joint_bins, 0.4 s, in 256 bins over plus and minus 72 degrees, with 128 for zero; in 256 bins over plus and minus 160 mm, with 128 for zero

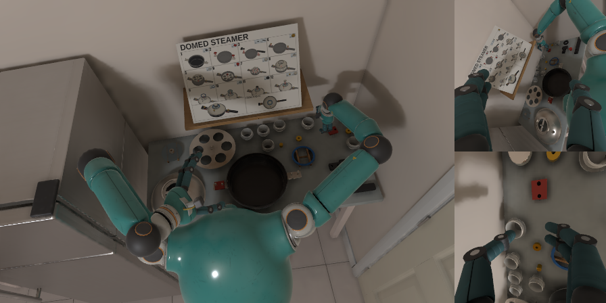R joints 118 87 -120 87 -73 54 8, 553 -464 963, 29 -1 -96, -95 -15 -29, 48, tips 0 -33 146, 12 32 147, -12 32 147. L joints 161 48 -24 117 -68 110 -48, 102 9 1434, 70 -55 -45, -67 -29 -68, 126, tips 0 75 145, 12 -74 147, -12 -74 147. Torso joints 459. Base. Camera -279 -93 2178, 53 5 -85, -11 -99 -12

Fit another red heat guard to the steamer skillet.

113 104 133 72 153 164 91 98 128 128 128 128 128 128 128 128 128 128 128 128 128 128 128 128 255 128 128 128 128 128 128 128 128 128 128 128 128 128
